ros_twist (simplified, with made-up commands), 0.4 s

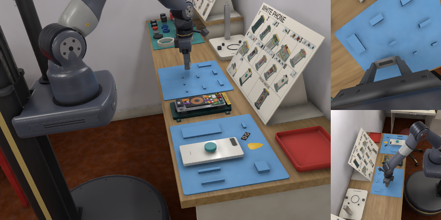R 467 278 54, 1 1 -100, -21 -98 -1, 57. Base. Camera 316 -914 593, 2 85 -53, 99 -10 -12

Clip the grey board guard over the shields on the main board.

twist: {linear: {x: 0.040, y: -0.243, z: 0.037}, angular: {x: 0.00, y: -0.01, z: 0.19}}
gripper: {position: 0.051}
cmd_vel: {linear: {x: 0.000, y: 0.000}, angular: {z: 0.000}}
